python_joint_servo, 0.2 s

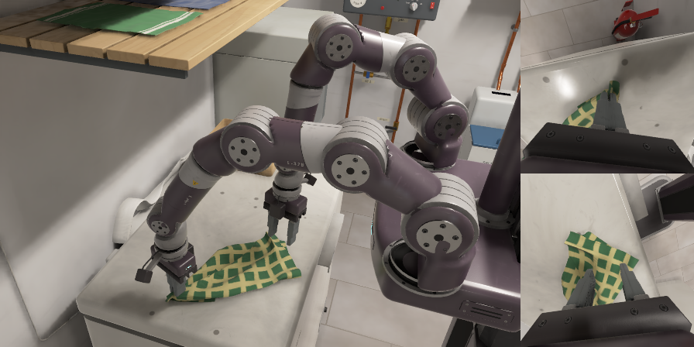R joints -24 37 26 109 25 6 -74, 363 -42 87, 2 6 -100, -96 28 0, 45. L joints 0 60 19 67 7 32 -118, 546 177 52, 2 -7 -100, 93 -37 5, 2. Torso joints 834. Base. Camera 162 770 812, 26 -80 -54, -95 -32 2
right.servo_j([-0.422, 0.654, 0.447, 1.904, 0.439, 0.103, -1.299])
right.gripper.move(0.045)
left.servo_j([0.005, 1.046, 0.339, 1.171, 0.127, 0.564, -2.061])
left.gripper.move(0.002)
torso.move(0.834)
base.move(0.000, 0.000, 0.000)

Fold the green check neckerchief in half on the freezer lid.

right.servo_j([-0.455, 0.670, 0.419, 1.931, 0.471, 0.082, -1.193])
left.gripper.move(0.000)
